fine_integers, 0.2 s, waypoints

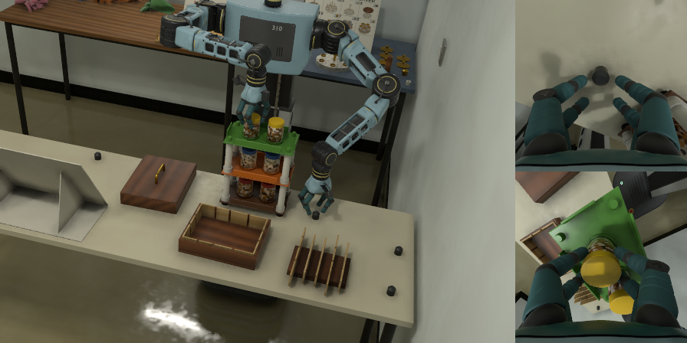R 427 34 318, 0 0 -100, -88 48 0, 33, tips 19 -24 130, 19 25 130, -19 25 131, -19 -25 131. L 440 283 32, 0 0 -100, 52 -85 0, 37, tips 19 26 131, 19 -26 131, -19 -26 131, -19 26 131. Base. Camera 2050 323 1247, -82 -13 -56, -21 97 9
42662,3448,31794,16055,-26954,-7,3306,1870,-2444,13047,1857,2481,13042,-1857,2508,13086,-1857,-2483,13081,43960,28250,3210,30216,8477,-49,3666,1863,2648,13104,1857,-2638,13133,-1857,-2613,13128,-1857,2623,13087,0,0,0

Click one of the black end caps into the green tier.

42645,3466,31532,16062,-26982,-46,4232,1896,-2931,13032,1857,3073,13050,-1857,3104,13095,-1857,-2989,13082,43980,28258,2212,30202,8461,21,623,1863,1280,12979,1857,-1005,12856,-1857,-916,12838,-1857,1074,12852,-16,30,-4
